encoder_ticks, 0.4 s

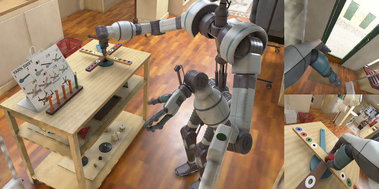R joints 19 62 -5 89 25 -115 112, 482 -768 107, -2 -4 -100, -51 -86 5, 16, tips 22 33 153, 23 83 155, 9 56 79. L joints 27 31 6 136 18 -97 95, 620 341 383, 70 -44 -57, -47 -87 10, 119, tips 21 14 152, 30 -130 154, 6 -130 154. Torso joints 562. Base. Camera 1030 1156 1182, -33 -72 -61, -91 41 1
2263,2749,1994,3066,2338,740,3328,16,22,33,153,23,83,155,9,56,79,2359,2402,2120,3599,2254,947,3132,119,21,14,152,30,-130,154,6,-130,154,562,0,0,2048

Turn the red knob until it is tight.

2252,2755,1998,3075,2341,752,3318,17,22,32,153,23,84,155,9,56,78,2359,2402,2121,3599,2255,947,3132,119,21,13,152,30,-130,154,6,-130,154,562,0,0,2048
